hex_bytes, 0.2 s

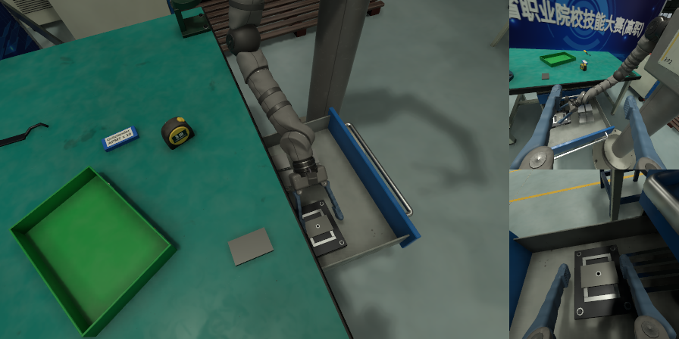R 130 781 283, 25 64 -73, -95 0 -32, 101. L 421 255 464, -95 30 9, 10 0 100, 124. Camera 1351, -7 85 51, 100 8 0

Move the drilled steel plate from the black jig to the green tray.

7BB8458588008008002F7800800800800800800000
